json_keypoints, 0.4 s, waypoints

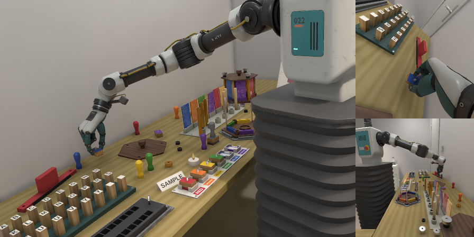R 381 -640 63, 0 0 -100, 99 17 0, 11, tips 15 29 124, 15 66 125, 6 44 63, -10 42 57, -22 42 51. Base. Camera 890 484 546, -59 -74 -32, -76 64 -10
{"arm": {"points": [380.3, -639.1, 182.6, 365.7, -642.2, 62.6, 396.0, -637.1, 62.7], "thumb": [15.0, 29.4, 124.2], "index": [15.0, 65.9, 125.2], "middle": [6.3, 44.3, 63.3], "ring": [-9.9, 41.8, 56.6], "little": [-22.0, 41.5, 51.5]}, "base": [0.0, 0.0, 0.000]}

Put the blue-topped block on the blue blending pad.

{"arm": {"points": [406.7, -541.0, 210.6, 398.0, -543.7, 90.5, 417.1, -537.8, 90.7], "thumb": [17.0, 49.3, 118.2], "index": [18.1, 46.4, 119.1], "middle": [6.3, 44.3, 63.1], "ring": [-9.9, 42.7, 55.7], "little": [-21.7, 41.5, 51.3]}, "base": [-0.2, 0.1, 0.000]}
